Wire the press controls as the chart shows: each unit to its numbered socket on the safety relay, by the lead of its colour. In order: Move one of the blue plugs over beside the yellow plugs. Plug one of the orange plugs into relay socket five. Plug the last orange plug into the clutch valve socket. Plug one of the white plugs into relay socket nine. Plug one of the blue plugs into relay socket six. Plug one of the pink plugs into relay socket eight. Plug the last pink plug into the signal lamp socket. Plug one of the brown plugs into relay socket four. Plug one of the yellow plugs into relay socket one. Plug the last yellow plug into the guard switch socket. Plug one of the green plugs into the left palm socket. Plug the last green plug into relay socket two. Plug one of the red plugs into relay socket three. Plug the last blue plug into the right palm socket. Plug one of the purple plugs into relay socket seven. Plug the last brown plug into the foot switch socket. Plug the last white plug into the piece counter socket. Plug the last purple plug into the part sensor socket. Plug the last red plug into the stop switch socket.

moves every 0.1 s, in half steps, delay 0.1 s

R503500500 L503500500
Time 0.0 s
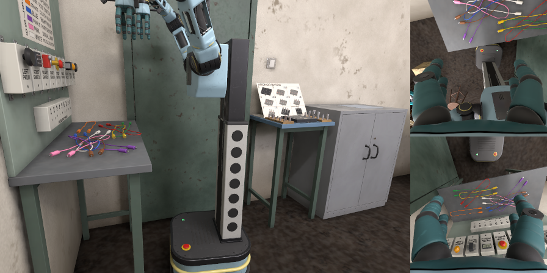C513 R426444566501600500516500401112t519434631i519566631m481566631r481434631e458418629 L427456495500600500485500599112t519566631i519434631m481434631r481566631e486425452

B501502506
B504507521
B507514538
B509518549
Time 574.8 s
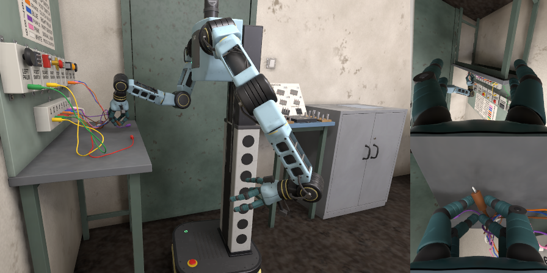C513 R393552552475588540415500448013t518487631i519516632m481507630r481493631e470524566 L537591438424539552448513415112t519566631i519434631m481434631r481566631e539506421

hold
Rt500504499r500504498
Rm500497500
Rt500505498i500490496m500495498r500506498
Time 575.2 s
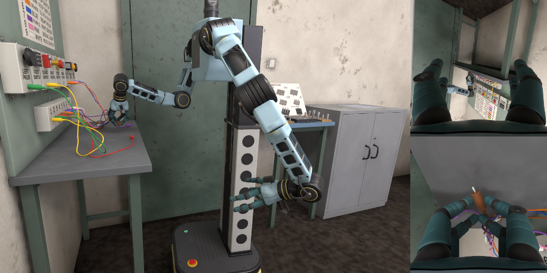C513 R393552552475588540415500448012t518487631i519515631m481506629r481493630e470524566 L537591438424539552448513415112t519566631i519434631m481434631r481566631e539506421

hold
Ri500491497m500497498r500505498
Rt500504499i500492498m500498499r500504499
hold
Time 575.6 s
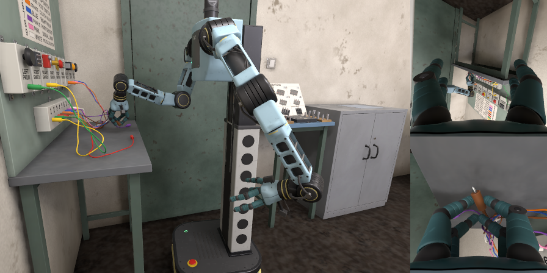C513 R393552552475588540415500448012t518487631i519515631m481506629r481493630e470524566 L537591438424539552448513415112t519566631i519434631m481434631r481566631e539506421

Ri500491497m500497499r500505498
hold
Ri500493498m500498500r500503499
Rt500503499i500494498m500499500r500502499
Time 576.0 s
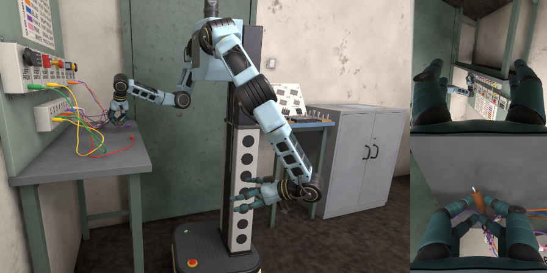C513 R393552552475588540415500448012t518487631i519515632m481506630r481493630e470524566 L537591438424539552448513415112t519566631i519434631m481434631r481566631e539506421

Rt500502499i500495498m500501500r500501499
hold
Rt500502500i500496499r500501500
Ri500495499
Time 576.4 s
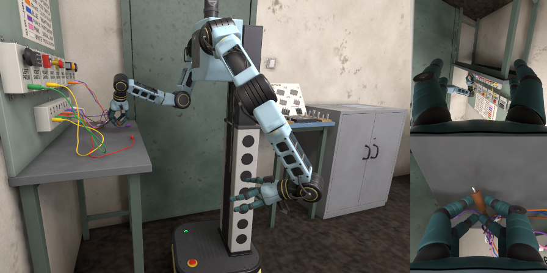C513 R393552552475588540415500448013t518487631i519515632m481507630r481493630e470524566 L537591438424539552448513415112t519566631i519434631m481434631r481566631e539506421

Rt500504499i500492498m500497500r500504499
Ri500493498m500498500r500503499
Rt500503499i500494498m500499500
Rr500502499
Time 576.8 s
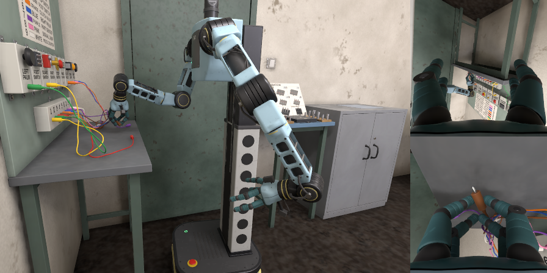C513 R393552552475588540415500448012t518487631i519515632m481506630r481493631e470524566 L537591438424539552448513415112t519566631i519434631m481434631r481566631e539506421

Rt500502499i500495498m500501500r500501499
hold
Ri500496499r500501500
hold
hold
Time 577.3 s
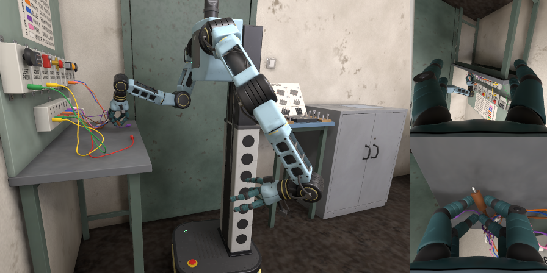C513 R393552552475588540415500448013t518487631i519516632m481507630r481492631e470524566 L537591438424539552448513415112t519566631i519434631m481434631r481566631e539506421

Rr500501500
Rt500501500m500501501
hold
hold
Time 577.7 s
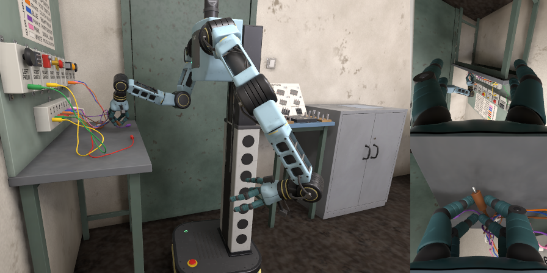C513 R393552552475588540415500448013t518487631i519516632m481507630r481492631e470524566 L537591438424539552448513415112t519566631i519434631m481434631r481566631e539506421

hold
hold
hold
hold
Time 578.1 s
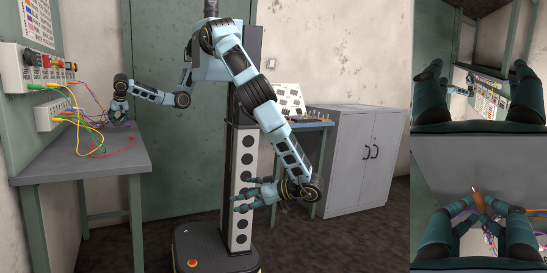C513 R393552552475588540415500448014t518486631i519516632m481507631r481492631e470524566 L537591438424539552448513415112t519566631i519434631m481434631r481566631e539506421

hold
hold
hold
hold
hold
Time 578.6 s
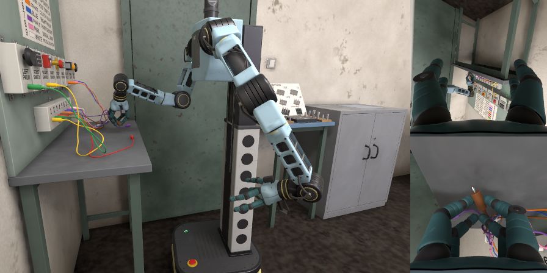C513 R393552552475588540415500448014t518486631i519516632m481507631r481492631e470524566 L537591438424539552448513415112t519566631i519434631m481434631r481566631e539506421

hold
hold
hold
hold
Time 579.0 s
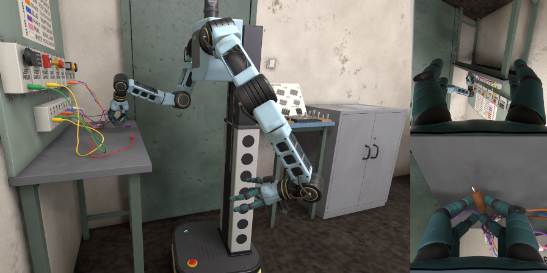C513 R393552552475588540415500448014t518486631i519516632m481507631r481492631e470524566 L537591438424539552448513415112t519566631i519434631m481434631r481566631e539506421

hold
hold
hold
hold
hold
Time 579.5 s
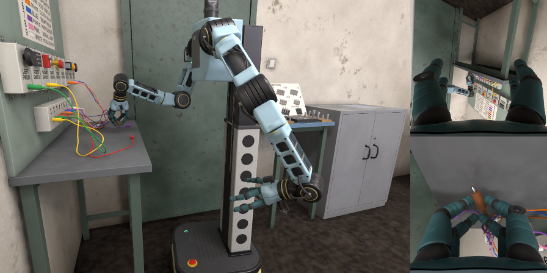C513 R393552552475588540415500448014t518486631i519516632m481507631r481492631e470524566 L537591438424539552448513415112t519566631i519434631m481434631r481566631e539506421

hold
hold
hold
hold
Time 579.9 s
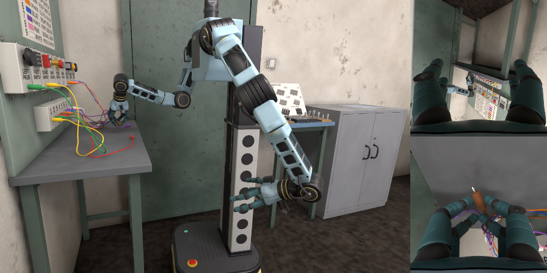C513 R393552552475588540415500448014t518486631i519516632m481507631r481492631e470524566 L537591438424539552448513415112t519566631i519434631m481434631r481566631e539506421

hold
hold
hold
hold
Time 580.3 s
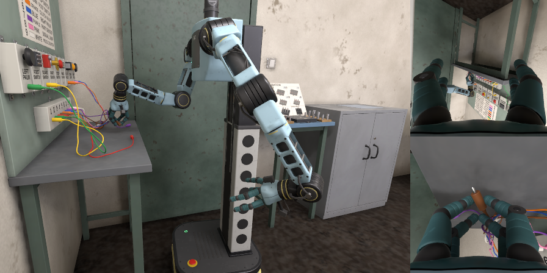C513 R393552552475588540415500448014t518486631i519516632m481507631r481492631e470524566 L537591438424539552448513415112t519566631i519434631m481434631r481566631e539506421

hold
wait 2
R503498483496494498500
R507498465495490496500e494496495
R508498453492488496500e491496494
